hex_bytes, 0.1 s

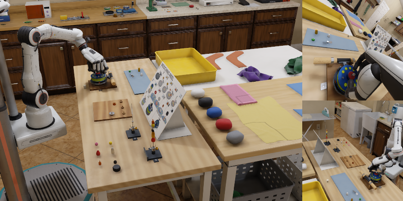R -379 911 2066, 0 100 0, 90 0 -44, 24, tips 24 34 155, 24 99 157, 9 61 105, -14 57 93, -30 56 81. Base. Camera 999, -1 48 88, 100 2 0

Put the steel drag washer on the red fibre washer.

7E0816762800800800D29800800800800800800800800800800800800800802813800800800
